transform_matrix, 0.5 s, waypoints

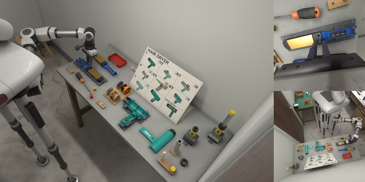R 676 -33 76, -13 5 -99, 30 96 0, 18. Base. Camera -141 -793 1021, 60 27 -75, 48 -87 7
matrix: -0.946 0.297 -0.132 0.676 0.293 0.955 0.045 -0.033 0.140 0.004 -0.990 0.076; gripper: 0.018
base: 0.000 0.000 0.000

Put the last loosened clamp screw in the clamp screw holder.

matrix: -0.946 0.296 -0.130 0.676 0.293 0.955 0.043 -0.032 0.137 0.003 -0.991 0.048
